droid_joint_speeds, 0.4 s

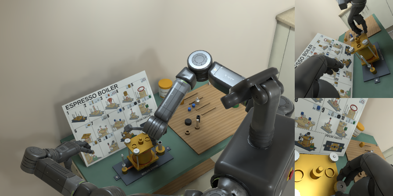R joints 101 14 -111 104 73 -103 150, 443 -85 156, 2 -2 -100, 50 -87 3, 16, tips 14 30 124, 24 62 125, 5 61 125, -10 43 56, -22 42 51. L joints 78 22 -44 30 102 -99 -88, 596 195 209, -4 -28 -96, 10 95 -28, 96, tips 15 12 123, 21 -106 124, 4 -106 125, -13 -107 122, -28 -104 102. Torso joints 292. Base. Camera -147 727 1281, 45 -60 -66, -83 -56 -6

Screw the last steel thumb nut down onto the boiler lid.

[0.05, -0.18, -0.09, -0.45, 0.58, -0.08, 0.57, 0.99, 0.000, 0.000, 0.000, 0.000, 0.000, 0.000, 0.000, 0.000, 0.000, 0.000, 0.000, 0.000, 0.000, 0.000, 0.000, 0.00, 0.01, 0.00, 0.02, 0.00, 0.00, 0.02, 0.00, 0.000, 0.000, 0.000, 0.000, 0.000, 0.000, 0.000, 0.000, 0.000, 0.000, 0.000, 0.000, 0.000, 0.000, 0.000, -0.005, 0.000, 0.000, 0.000]
